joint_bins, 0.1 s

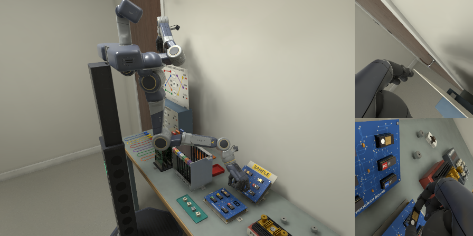R joints 37 8 -7 72 -33 -61 45, 372 -486 75, -20 -5 -98, 38 -93 -3, 15, tips 17 26 107, 17 67 108, 6 45 64, -10 42 57, -22 42 51. L joints -33 103 47 98 -112 -92 -3, 392 382 645, 0 0 -100, -25 -97 0, 96, tips 15 12 123, 21 -106 124, 4 -106 125, -13 -107 122, -28 -104 102. Torso joints 774. Base. Camera -238 -1166 846, 38 84 -39, 90 -43 -5

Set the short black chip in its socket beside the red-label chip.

136 131 120 118 123 126 144 1 128 128 128 128 128 128 128 128 128 128 128 128 128 128 128 128 128 128 128 128 128 128 255 128 128 128 128 128 128 128 128 128 128 128 128 128 128 128 128 128 128 128
